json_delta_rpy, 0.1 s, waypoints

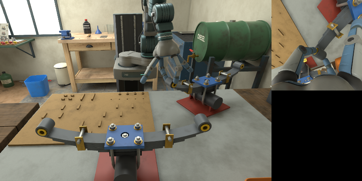R 560 184 196, 23 11 -97, 87 41 26, 40, tips 0 -14 158, 124 0 138, 0 45 157, -124 0 138. Base. Camera 1216 36 487, -89 1 -46, 2 100 -2

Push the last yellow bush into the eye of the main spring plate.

{"arm": {"position": {"x": 0.1, "y": -0.2, "z": 0.6}, "rotation": {"roll": 0.1, "pitch": -0.2, "yaw": 0.0}, "grip": 0.15, "thumb": {"thumb_x": 0.0, "thumb_y": 3.0, "thumb_z": -3.1}, "index": {"index_x": -1.0, "index_y": 0.0, "index_z": 0.7}, "middle": {"middle_x": 0.0, "middle_y": -6.5, "middle_z": -1.5}, "ring": {"ring_x": 2.0, "ring_y": 0.0, "ring_z": 2.5}}, "base": {"forward": 0.1, "left": 0.0, "turn_left": 0.0}}
